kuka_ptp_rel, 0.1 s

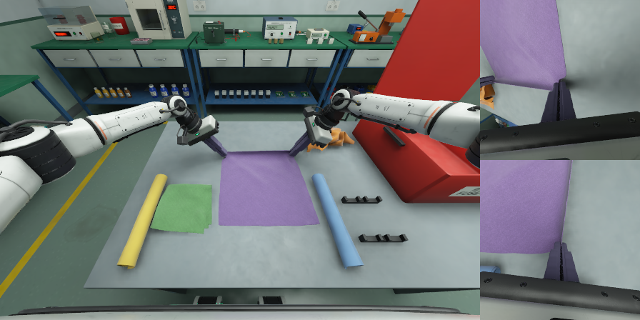R joints 89 35 -108 59 -63 61 -73, 616 -221 825, 10 34 -93, 99 -4 10, 2. L joints 79 25 -91 59 -72 59 -152, 614 68 827, 10 -50 -86, 0 87 -50, 2. Torso joints 332. Base. Head 0 48. Camera 150 0 1299, 67 0 -74, 0 -100 0

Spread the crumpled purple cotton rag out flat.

R: PTP_REL {A1 1.47, A2 1.68, A3 -0.23, A4 3.23, A5 -0.60, A6 0.22, A7 1.73}
R: GRIP(0.5)
L: PTP_REL {A1 0.99, A2 1.83, A3 -0.18, A4 3.93, A5 -0.59, A6 -0.01, A7 2.51}
L: GRIP(0.0)
